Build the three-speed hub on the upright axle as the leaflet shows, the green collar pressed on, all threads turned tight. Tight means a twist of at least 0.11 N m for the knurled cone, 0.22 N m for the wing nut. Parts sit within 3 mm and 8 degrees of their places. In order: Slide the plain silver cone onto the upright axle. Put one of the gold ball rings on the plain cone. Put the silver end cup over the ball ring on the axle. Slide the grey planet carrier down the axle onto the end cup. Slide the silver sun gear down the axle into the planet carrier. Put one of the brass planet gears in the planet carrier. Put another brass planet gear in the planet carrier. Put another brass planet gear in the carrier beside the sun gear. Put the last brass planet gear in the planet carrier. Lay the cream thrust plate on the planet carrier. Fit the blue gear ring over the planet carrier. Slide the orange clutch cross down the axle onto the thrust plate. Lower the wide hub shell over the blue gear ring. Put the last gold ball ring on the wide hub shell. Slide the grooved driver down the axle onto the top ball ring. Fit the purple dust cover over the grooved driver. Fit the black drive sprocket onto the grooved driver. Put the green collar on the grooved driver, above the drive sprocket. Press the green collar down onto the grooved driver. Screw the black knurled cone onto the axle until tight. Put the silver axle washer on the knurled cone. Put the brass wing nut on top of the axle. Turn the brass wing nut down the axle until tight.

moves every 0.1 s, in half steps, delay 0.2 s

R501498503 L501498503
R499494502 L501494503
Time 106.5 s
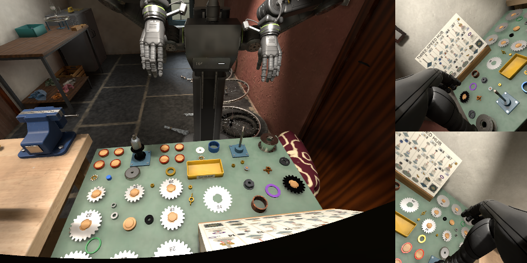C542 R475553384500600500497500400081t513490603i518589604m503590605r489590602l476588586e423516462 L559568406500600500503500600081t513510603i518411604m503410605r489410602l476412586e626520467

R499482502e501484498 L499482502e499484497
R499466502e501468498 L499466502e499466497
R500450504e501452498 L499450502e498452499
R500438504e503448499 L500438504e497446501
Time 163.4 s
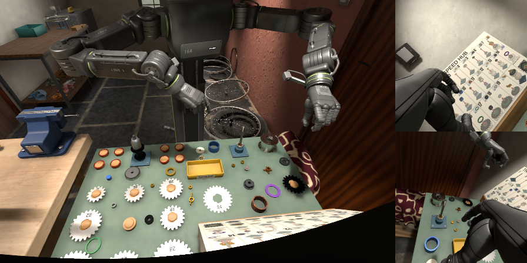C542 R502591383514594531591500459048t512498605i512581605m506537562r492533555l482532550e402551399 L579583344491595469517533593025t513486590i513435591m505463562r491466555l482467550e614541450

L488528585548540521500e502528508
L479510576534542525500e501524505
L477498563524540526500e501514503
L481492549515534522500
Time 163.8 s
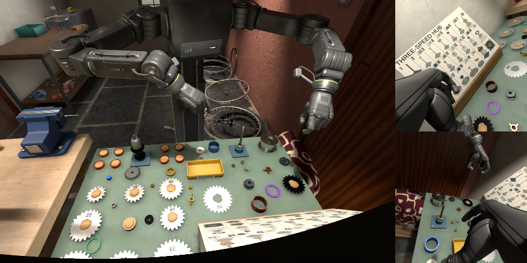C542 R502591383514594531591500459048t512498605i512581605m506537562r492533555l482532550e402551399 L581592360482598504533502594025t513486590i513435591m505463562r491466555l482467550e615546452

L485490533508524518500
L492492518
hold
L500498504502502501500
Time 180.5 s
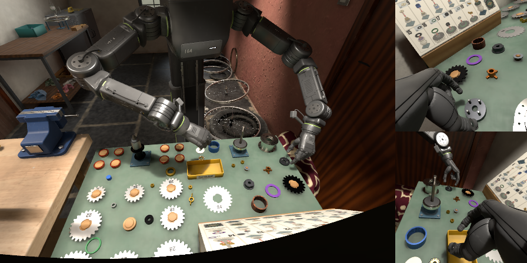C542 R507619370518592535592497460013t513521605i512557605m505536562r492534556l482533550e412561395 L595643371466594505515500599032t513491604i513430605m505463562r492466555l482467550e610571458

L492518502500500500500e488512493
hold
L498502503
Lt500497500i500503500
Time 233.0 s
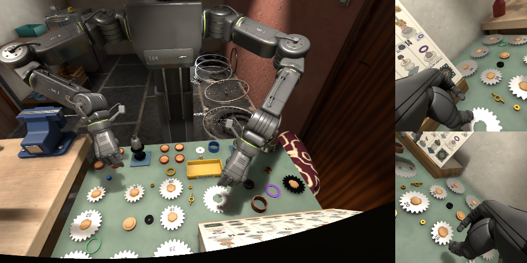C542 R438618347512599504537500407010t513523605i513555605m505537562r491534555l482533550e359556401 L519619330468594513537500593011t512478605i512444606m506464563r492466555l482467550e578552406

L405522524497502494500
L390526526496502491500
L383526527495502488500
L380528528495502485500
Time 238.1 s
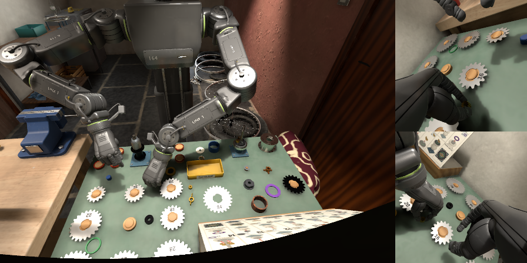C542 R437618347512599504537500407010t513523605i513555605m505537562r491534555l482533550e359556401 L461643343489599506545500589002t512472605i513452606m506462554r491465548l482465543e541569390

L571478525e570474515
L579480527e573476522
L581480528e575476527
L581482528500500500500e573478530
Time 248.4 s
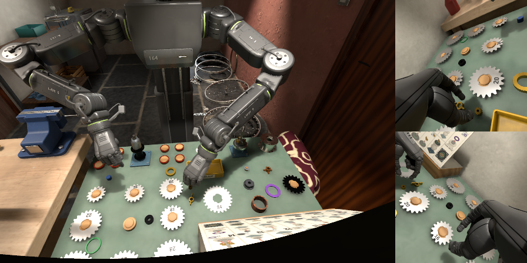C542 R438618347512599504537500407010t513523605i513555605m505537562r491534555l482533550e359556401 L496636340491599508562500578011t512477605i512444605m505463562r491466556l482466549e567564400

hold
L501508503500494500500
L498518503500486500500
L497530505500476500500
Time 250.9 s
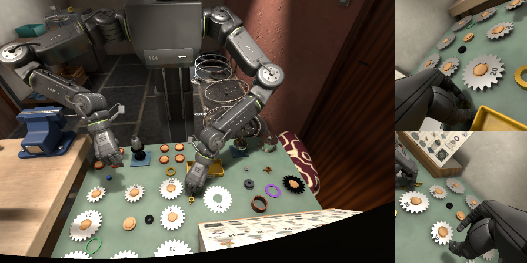C542 R438618347512599504537500407010t513523605i513555605m505537562r491534555l482533550e359556401 L495648341489599506547500588006t512474605i513448606m505463562r491466556l482467550e564574403

Lt500496499i500503499
Lt501491496i501507497m500500499r500500499l500500499
Lt501489495i501509496m500500497r500500497l500500498
Lt501489496
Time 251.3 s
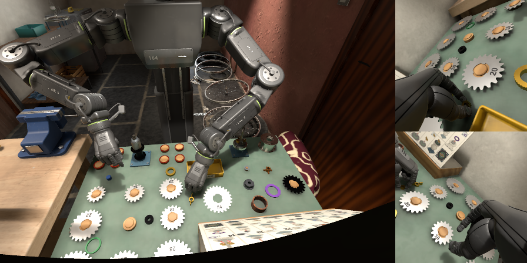C542 R438618347512599504537500407010t513523605i513555605m505537562r491534555l482533550e359556401 L495648341489599506547500588002t512471606i513450606m505463562r491466556l482467550e564574403

Li501509497m500500497l501500498
Lm500500497r500500498l501499498
Lr500500498
hold
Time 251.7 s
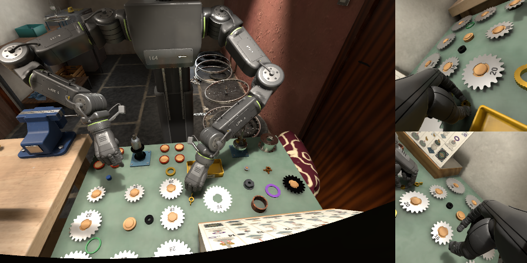C542 R438618347512599504537500407010t513523605i513555605m505537562r491534555l482533550e359556401 L495648341489599506547500588001t512470604i513451605m505463559r492466553l482467548e564574403

Lm500500498r500500498l500500498
hold
L499496502
L499486502t502490497m500500498r500499498l500499499
L501478503500502500500
L506472506500506500500
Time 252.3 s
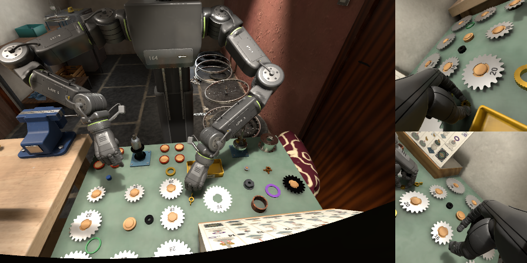C542 R438618347512599504537500407010t513523605i513555605m505537562r491534555l482533550e359556401 L495647341489599506547500588001t512470604i513450605m505463555r492466550l482466545e564574403

L513470510500510500500
L523468516500516500500
L535466523500520500500
L547466530500524500500
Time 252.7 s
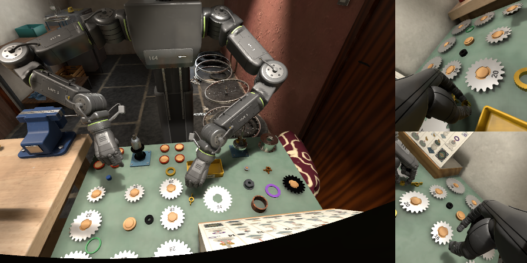C542 R437618347512599504537500407010t513523605i513555605m505537562r491534555l482533550e359556401 L497642342490599506552500586001t512470604i513450605m505463554r492465549l482466544e568570403

L553468536500528500500m500500499r500499499l500499499
L557472538500528500500
L559474539502530501500
L560476540502530501500
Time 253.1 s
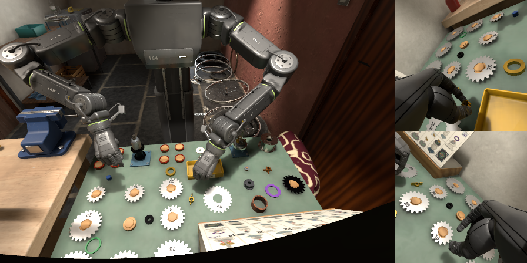C542 R438618347512599504537500407010t513523605i513555605m505537562r491534555l482533550e359556401 L504638347491599507563500578001t512470604i513450605m505463554r492465548l482465544e574565406

L560476540502530501500
L559478541500528500500
L558478543500528500500
L558480543500528500500
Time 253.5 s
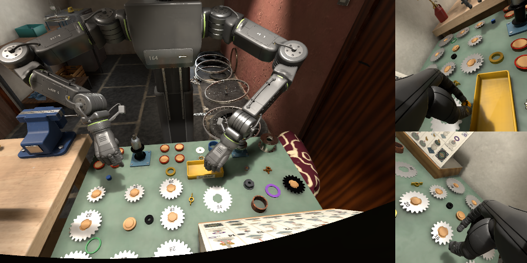C542 R438618347512599504537500407010t513523605i513555605m505537562r491534555l482533550e359556401 L516633354492599509577500564001t512470604i513450605m505463553r492465548l482465543e583557413

L557482545503530499500
L557482545503530499500
L555484545500530500500
L555484545500530500500e521486535
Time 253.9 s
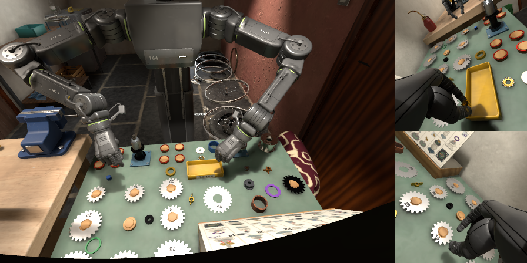C542 R438618347512599504537500407010t513523605i513555605m505537562r491534555l482533550e359556401 L526630361494599510587500550001t512470604i513450605m505463553r492465548l482465543e589556421

L555486548500528500500
L554486550500528500500
L552490551502528501500
L552492551502530501500
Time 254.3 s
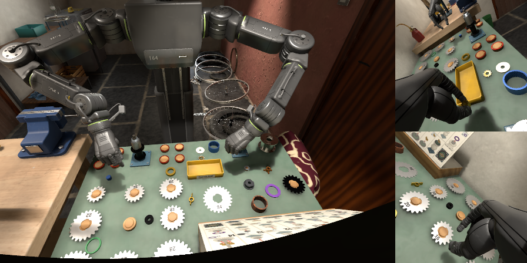C542 R438618347512599504537500407010t513523605i513555605m505537562r491534555l482533550e359556401 L536628369496599511594500534001t512470604i513450605m505463553r492465548l482465543e593553429

L548494549501528498500
L542498543501524498500
L533502535501518498500
L524506526502514501500
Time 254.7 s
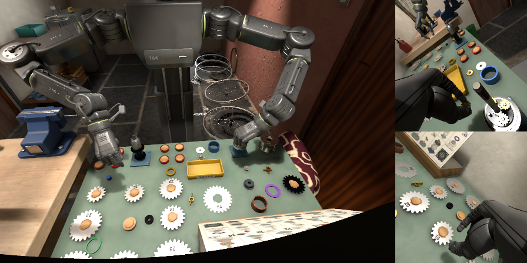C542 R438618347512599504537500407010t513523605i513555605m505537562r491534555l482533550e359556401 L545627377498599511598500518001t512470604i513450605m505463553r492465548l482465543e596552435

L515508518500510500500
L507506508500506500500
hold
hold
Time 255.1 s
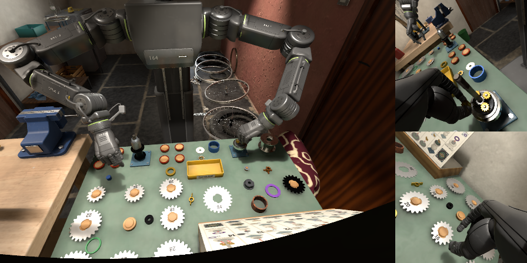C542 R438618347512599504537500407010t513523605i513555605m505537562r491534555l482533550e359556401 L548628381498599512599500512001t512470604i513450605m505463553r492465548l482465543e596552437

L499498502
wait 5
L497500501
hold
hold
L499498502
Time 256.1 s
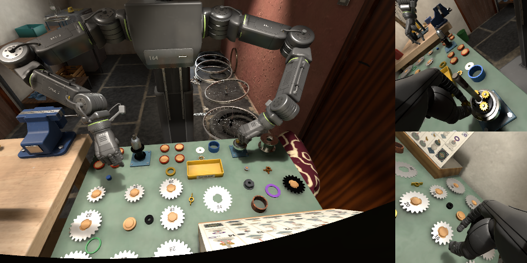C542 R438618347512599504537500407010t513523605i513555605m505537562r491534555l482533550e359556401 L548628380499599512599500511001t512470604i513450605m505463553r492465548l482465543e596552437

hold
L500498504
L498498508
L496500511
L495500513
L496500514
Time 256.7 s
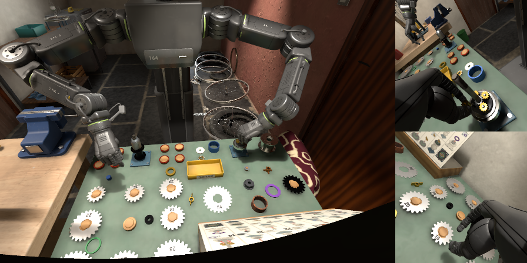C542 R438618347512599504537500407010t513523605i513555605m505537562r491534555l482533550e359556401 L548628381499599512599500511001t512470604i513450605m505463553r492465548l482465543e597552437

L498500511
L499502506
L499506502
L499510502
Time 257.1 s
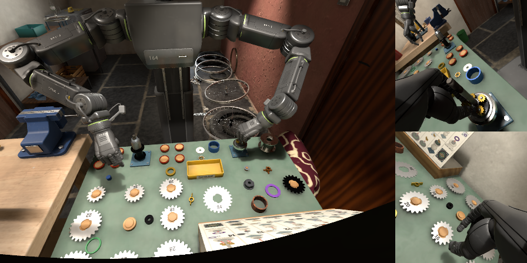C542 R438618347512599504537500407010t513523605i513555605m505537562r491534555l482533550e359556401 L547628383499599512599500511001t512470604i513450605m505463553r492465548l482465543e597552438

L499512502
L499514502
L499514502
L499512502
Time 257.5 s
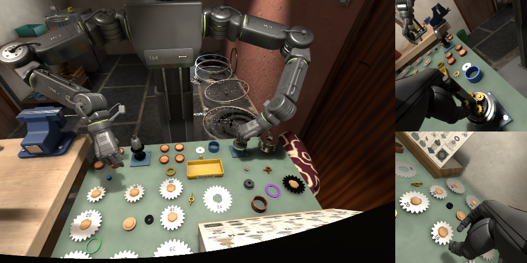C542 R438618347512599504537500407010t513523605i513555605m505537562r491534555l482533550e359556401 L547630383499599512599500511001t512470604i513450605m505463553r492465548l482465543e597552438

L499508502
hold
hold
hold
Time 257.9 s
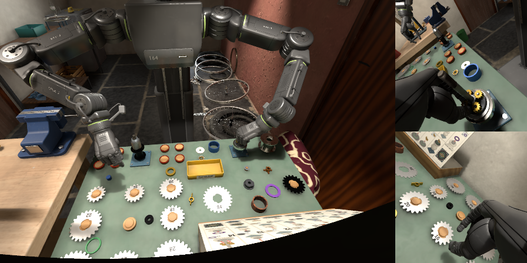C542 R438618347512599504537500407010t513523605i513555605m505537562r491534555l482533550e359556401 L547632383499599512599500511001t512470604i513450605m505463553r492465548l482465543e596554437

Lt501493498i501507498
Lt500498499i500503499
Lt500501500i500499500
Lt500501500
Lt500501500i500498500
Lt500502500i499497500
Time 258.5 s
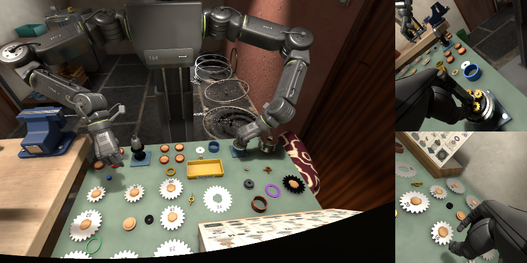C542 R438618347512599504537500407010t513523605i513555605m505537562r491534555l482533550e359556401 L547632383499599512599500511003t512472605i513450605m505463553r492465548l482465543e596554437

Lt500505500i499495500m500500501r500500501l500501501
Li499494500m500501504r500500503
Lr500501503l500501502
Li500496500m500500506r500503503l501501505
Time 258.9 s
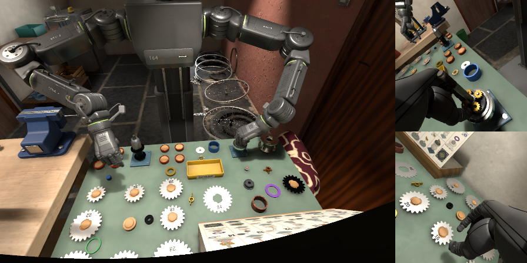C542 R438618347512599504537500407010t513523605i513555605m505537562r491534555l482533550e359556401 L547632383499599512599500511008t512475605i513446605m505463554r492465548l482465544e596554437

L499496502i500501500r500502503
L496486500500502500500m500500504r500501503l500500503
L491478492503506499500m500500502l500500501
L479478481504510500500m500500502l500500501
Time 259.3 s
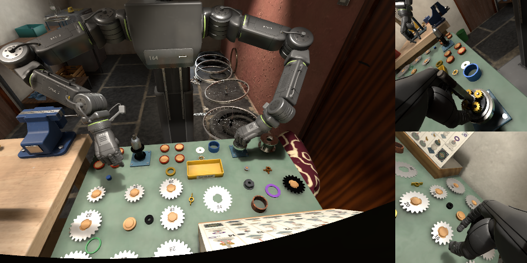C542 R438618347512599504537500407010t513523605i513555605m505537562r491534555l482533550e359556401 L547632383499599512599500511012t512477605i512442605m505463560r492467553l482466548e596553437

L469484470506512501500r500500501
L473492475504510500500
Lr500499501l500501501
hold
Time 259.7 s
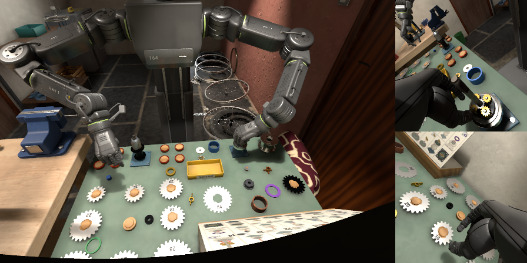C542 R438618347512599504537500407010t513523605i513555605m505537562r491534555l482533550e359556401 L545629380499599514600500506011t512477605i512444605m505464562r492467554l482466549e595554433

hold
Lr500500501
hold
Lt501501500i500499500
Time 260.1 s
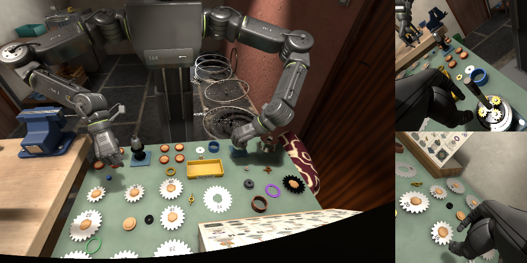C542 R438618347512599504537500407010t513523605i513555605m505537562r491534555l482533550e359556401 L543629378500599515600500504011t512477605i512444605m505464562r492466555l482467550e594555431

Lt500508501i499491501
Lt500519501i499479501
Lt500528500i500472499
Lt500526498i501477497
hold
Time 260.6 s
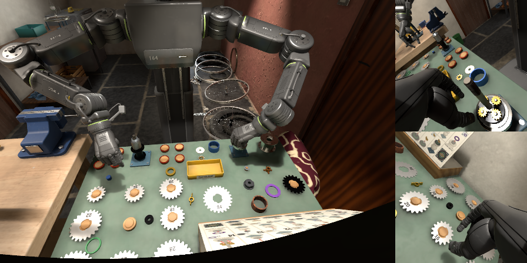C542 R438618347512599504537500407010t513523605i513555605m505537562r491534555l482533550e359556401 L543629378500599515600500504023t512485606i512434607m505463562r492466556l482467550e594555431

hold
hold
hold
hold
